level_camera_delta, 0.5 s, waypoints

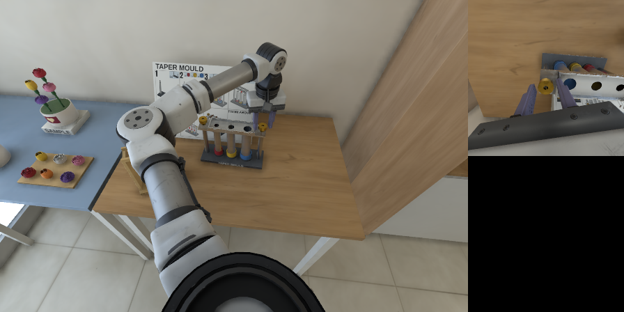R 97 491 550, 1 100 -1, -99 1 -14, 40. Base. Head 6 50. Camera 1463, 0 77 64, 100 0 0

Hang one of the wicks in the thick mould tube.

R490470495498483500484 B500500500 E499500
